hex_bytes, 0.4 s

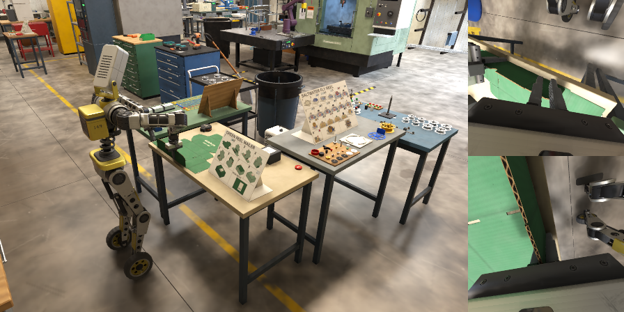R -413 1099 1980, -4 100 5, -77 0 -64, 3. L -585 1028 2128, 31 87 -37, -56 49 67, 14. Base. Camera 1120, 0 48 88, 100 0 0

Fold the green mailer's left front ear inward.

800800800800800800FFF50F87F8B481B80C813DF5800800800
